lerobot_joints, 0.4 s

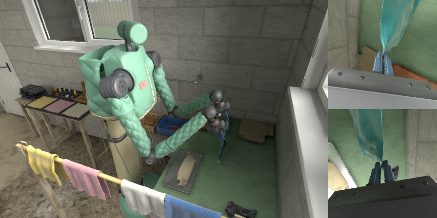R joints 14 -2 -27 119 -9 -107 -67, 677 -5 1093, 46 0 -89, 89 0 46, 10. L joints 10 14 -11 125 10 -105 -73, 677 228 1094, 46 0 -89, -89 0 -46, 3. Torso joints 944. Base. Camera 758 -1065 1974, -35 77 -53, 92 38 -6
{"right_j1.pos": 13.5, "right_j2.pos": -2.2, "right_j3.pos": -27.0, "right_j4.pos": 118.8, "right_j5.pos": -8.7, "right_j6.pos": -106.6, "right_j7.pos": -66.9, "right_grip.pos": 9, "left_j1.pos": 10.1, "left_j2.pos": 13.8, "left_j3.pos": -10.8, "left_j4.pos": 125.3, "left_j5.pos": 9.5, "left_j6.pos": -104.6, "left_j7.pos": -72.9, "left_grip.pos": 2, "t1.pos": 944.2, "forward.pos": 0.0, "left.pos": 0.0, "turn_left.pos": 0.0}

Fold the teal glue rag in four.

{"right_j1.pos": 13.4, "right_j2.pos": -2.2, "right_j3.pos": -27.0, "right_j4.pos": 119.3, "right_j5.pos": -8.8, "right_j6.pos": -106.6, "right_j7.pos": -66.7, "right_grip.pos": 7, "left_j1.pos": 9.9, "left_j2.pos": 13.9, "left_j3.pos": -10.8, "left_j4.pos": 125.7, "left_j5.pos": 9.5, "left_j6.pos": -104.6, "left_j7.pos": -72.8, "left_grip.pos": 4, "t1.pos": 944.3, "forward.pos": 0.2, "left.pos": 0.0, "turn_left.pos": 0.0}
